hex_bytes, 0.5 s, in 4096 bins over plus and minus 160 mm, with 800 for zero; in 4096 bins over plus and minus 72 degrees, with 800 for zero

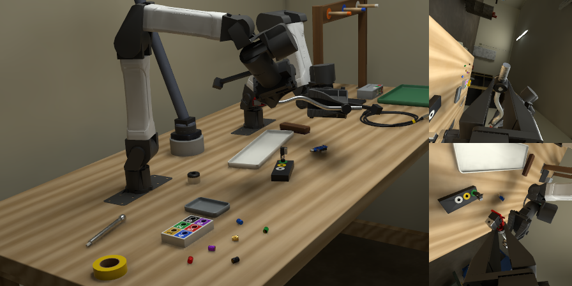R 116 353 1458, 46 68 57, 4 -66 75, 13. L 300 382 1464, -18 -9 -98, 8 -99 8, 23. Camera 544, -2 29 96, 100 7 0

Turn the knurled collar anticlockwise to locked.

81D80B7F6BD47E4597D777E980280C7FF7F5805D43
